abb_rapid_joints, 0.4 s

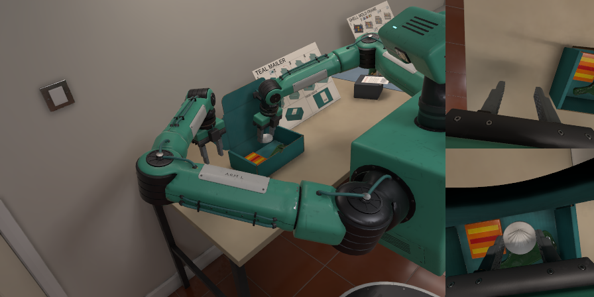R joints 103 24 -106 91 88 -73 68, 668 -78 860, 26 -1 -97, 0 -100 1, 53. L joints 106 37 -100 91 103 -90 52, 634 197 931, -1 0 -100, 0 -100 0, 50. Torso joints 491. Base. Camera -179 680 1543, 71 -46 -53, -62 -77 -17
T_ROB_R: MoveAbsJ [103.1,24.1,-106.4,91.3,87.5,-73.4,67.9], vmax, fine, tool0;
T_ROB_R: g_MoveTo 52.7;
T_ROB_L: MoveAbsJ [105.8,37.4,-99.6,90.7,102.6,-90.0,51.9], vmax, fine, tool0;
T_ROB_L: g_MoveTo 50.0;
Set_torso [491.4];
Set_base [0.0,0.0,0.0];

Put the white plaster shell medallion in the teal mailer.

T_ROB_R: MoveAbsJ [99.5,23.3,-109.0,90.0,84.2,-69.3,68.8], vmax, fine, tool0;
T_ROB_R: g_MoveTo 38.8;
T_ROB_L: MoveAbsJ [105.8,37.5,-99.6,90.7,102.6,-90.0,52.0], vmax, fine, tool0;
Set_base [0.1,0.0,0.0];
